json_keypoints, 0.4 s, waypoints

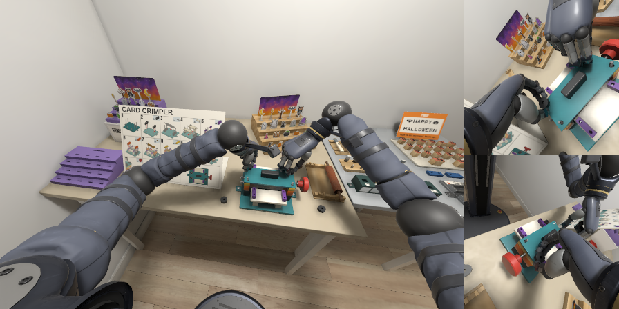R 544 -92 112, 0 0 -100, -53 85 0, 17, tips 16 31 123, 24 62 124, 6 64 124, -10 40 62, -21 40 56. L 528 59 113, 0 0 -100, -98 21 0, 19, tips 14 -29 124, 24 -64 125, 6 -63 125, -10 -40 66, -22 -39 60. Base. Camera 132 20 522, 72 18 -67, 25 -97 0
{"right": {"points": [544.3, -92.0, 232.5, 553.5, -107.7, 112.4, 533.9, -76.2, 112.5], "thumb": [15.6, 30.9, 123.4], "index": [23.6, 62.2, 123.9], "middle": [6.4, 63.7, 123.9], "ring": [-9.5, 40.0, 62.4], "little": [-21.0, 40.1, 55.9]}, "left": {"points": [528.3, 58.6, 232.6, 508.9, 63.0, 112.6, 547.2, 54.8, 112.5], "thumb": [13.7, -29.0, 124.3], "index": [23.8, -63.5, 125.1], "middle": [6.4, -62.9, 124.8], "ring": [-10.4, -40.2, 65.6], "little": [-21.5, -38.6, 59.8]}, "base": [0.0, 0.0, 0.000]}

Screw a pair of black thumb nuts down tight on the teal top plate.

{"right": {"points": [542.6, -88.7, 232.7, 538.8, -99.9, 112.8, 546.0, -78.9, 112.6], "thumb": [17.4, 53.5, 115.5], "index": [22.4, 55.1, 121.4], "middle": [5.3, 53.9, 121.0], "ring": [-9.5, 40.0, 58.4], "little": [-20.8, 40.5, 52.8]}, "left": {"points": [529.3, 58.5, 232.7, 523.9, 68.6, 112.8, 533.9, 49.7, 112.6], "thumb": [16.3, -46.4, 119.9], "index": [22.7, -55.2, 122.7], "middle": [5.5, -56.0, 121.9], "ring": [-10.3, -40.2, 60.6], "little": [-20.2, -39.2, 55.8]}, "base": [-0.1, 0.0, 0.000]}
